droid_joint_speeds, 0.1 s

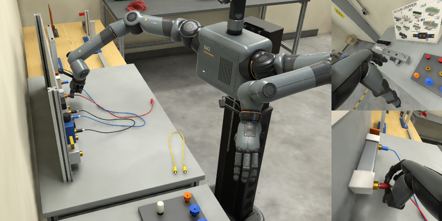R joints 62 82 -95 61 -102 62 -42, 518 -635 54, 36 -6 -93, -60 -78 -18, 0, tips 14 33 107, 25 56 109, 6 45 63, -14 43 56. L joints 69 125 -67 122 -100 68 -112, 439 435 304, 0 0 -100, -71 -71 0, 96, tips 17 13 122, 29 -106 123, 6 -107 125, -18 -107 121. Torso joints 730. Base. Camera 1173 1004 1075, -52 -66 -54, -80 61 2

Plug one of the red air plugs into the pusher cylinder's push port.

[0.01, -0.07, 0.02, -0.11, 0.02, 0.02, -0.05, 1.00, 0.006, 0.016, -0.007, 0.000, -0.019, -0.015, 0.000, 0.000, 0.000, 0.000, 0.000, 0.000, 0.00, 0.03, -0.01, 0.00, 0.02, -0.02, -0.03, 0.00, 0.000, 0.000, 0.000, 0.000, 0.000, 0.000, 0.000, 0.000, 0.000, 0.000, 0.000, 0.000, 0.000, 0.000, 0.000, 0.00]
